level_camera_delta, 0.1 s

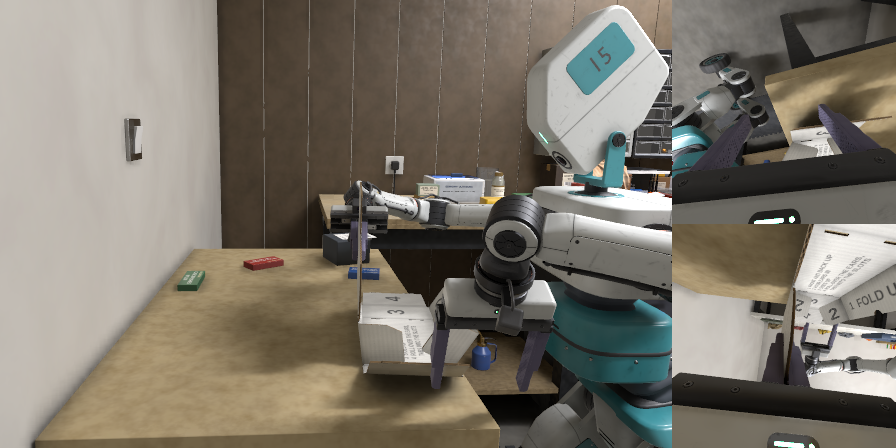R 51 249 1049, -3 33 -94, 100 0 -4, 3. L 209 344 695, 2 91 41, -100 0 4, 110. Base. Camera 404, 0 18 98, 100 -2 0

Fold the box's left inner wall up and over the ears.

R500506496502500500497 L500490509500500501500 B500500500
